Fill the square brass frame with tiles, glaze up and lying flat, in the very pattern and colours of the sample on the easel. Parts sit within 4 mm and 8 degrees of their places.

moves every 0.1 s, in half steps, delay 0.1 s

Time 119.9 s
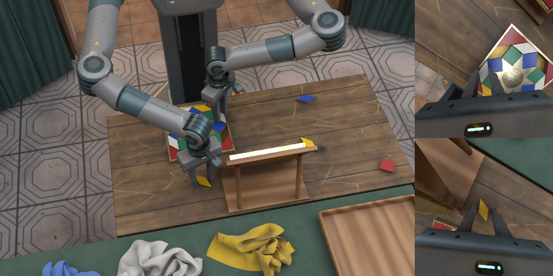C554 R480864473500600500412500452045e408781516 L495861536500600500444500417028e577777549

hold
R500498503500500500479 L502498501500500500517
hold
hold
hold
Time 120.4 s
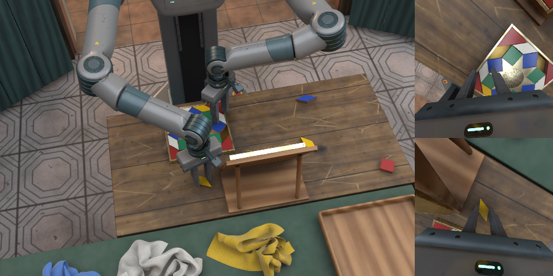C554 R480864473500600500412500452028e408781516 L495861536500600500444500417045e577777549

R498492506 L506496500
R491466526500492500500 L532482488500496500500
R484440547500484500500 L563466475500490500500
R482440555500478500500 L595462463500490500500
R483460551500478500500 L610468460500490500500e586472553
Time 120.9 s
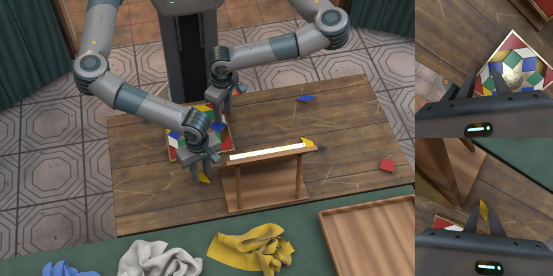C554 R479860476500600500414500449028e404779516 L499859534500600500445500416045e581775551

R485484545503478500500 L619480457
R483492541502478501500 L621484451500494500500
R483494541500478500500 L620490452500494500500
R483496541500478500500 L620492452500494500500
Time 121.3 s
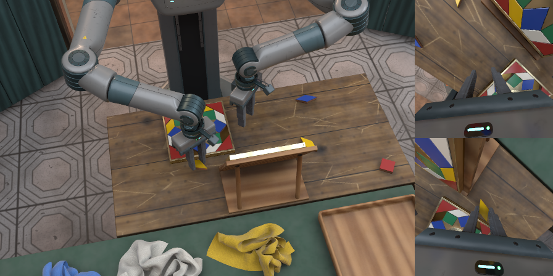C554 R476855484500600500421500438028e398776516 L519855526500600500449500414045e595771560

R483496541500480500500 L620496455498494499500
R486500541503480500500 L620498455498494499500
R486502541500480500500 L620504452500494497500e537496537
R485506539500478500500 L618508454500494497500
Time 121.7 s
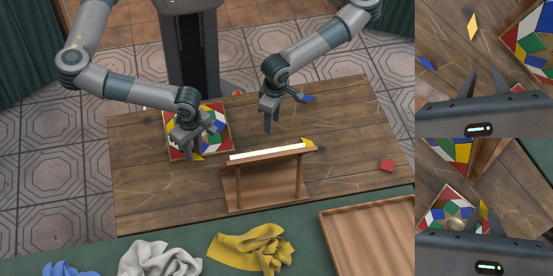C554 R473855491500600499430500429028e393775517 L539854518499600500452500412045e606771569

R485510539500478500500 L611516456
R484512537503480500500 L602520461498496499500
R488512529503486500500 L580524468498496499500
R492510522500490500500 L556524477
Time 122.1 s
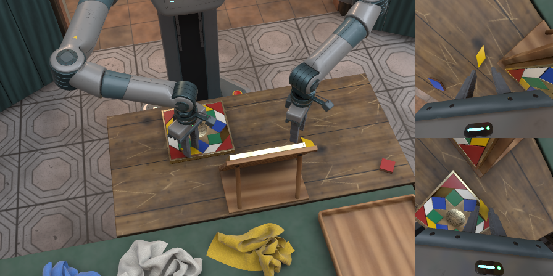C554 R471857497500600500439500421028e389776518 L559857510500600501455500411045e611771575

R495506515500494500500 L532516488498498499500
hold
hold
hold
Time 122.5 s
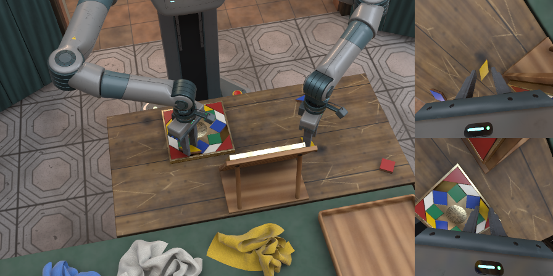C554 R470858500500600500443500418028e388777518 L567860507500600500456500410045e612773577

hold
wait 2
L496496502
hold
hold
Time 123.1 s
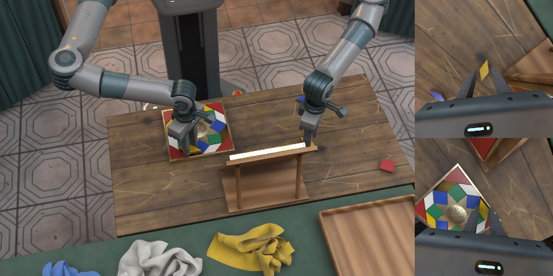C554 R470858500500600500443500418028e388777518 L567860507500600500456500410045e612773577

hold
R499508502 L497508500
R499516502 L498516499500498500500
R499520502 L498520499
R499516502 L500516500
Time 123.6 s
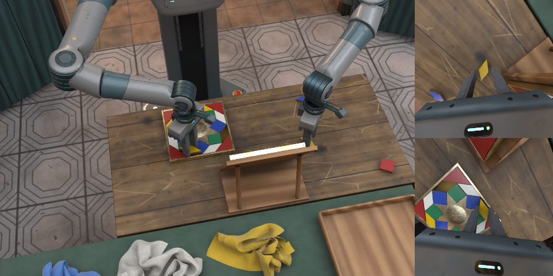C554 R470859500500600500443500418028e388778518 L566861506500600500456500410045e612774576

R499508502 L499508502
hold
hold
hold
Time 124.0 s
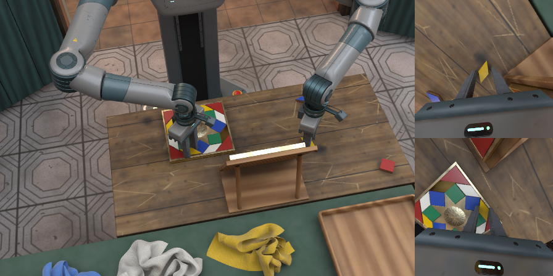C554 R470862500500600500443500418028e388779518 L567864506500600500457500410045e611775576

R499498502500500500529 L499498502500500500479
hold
hold
hold
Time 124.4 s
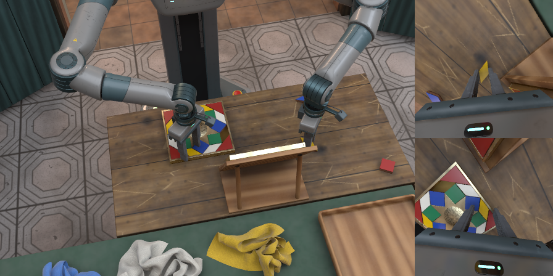C554 R470862500500600500443500418057e388779518 L567864506500600500457500410028e611775576

R481488507500504500500 L485482508500504500500
R449472517500508500500e448478511 L465452520500512500500
R421456525498512499500 L436436532500524500500
R409448530498510499500 L410442544500536500500
R412448530500508500500 L394462546500542500500
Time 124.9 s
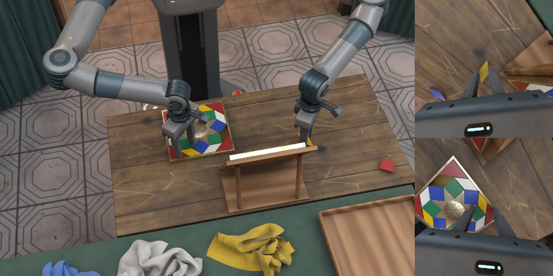C554 R464858502500600500440500420057e381776520 L562858508500600500452500412028e611772576

R417450526502506501500 L387478543502546501500e466488460
R418454525502506501500 L387486537502546501500e457490452
R417454526502506501500e452484522 L385488530502546501500e446492446
R414456529502506501500e424478540 L381492525500546500500e440498441
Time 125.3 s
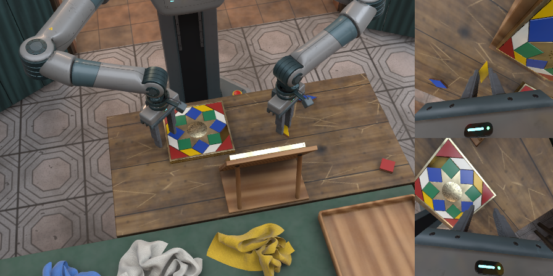C554 R449850506501600499437500423057e367771525 L543853516500600500431500428028e607769571

R413458531500506500500e421480546 L381494519500546500500e431502436
R410460528500508500500e417478550 L380498514500546500500e421506438
R412466530e420484553 L380502508500546500500e417508437
R414472529502506501500 L384510503500546500500e413510439
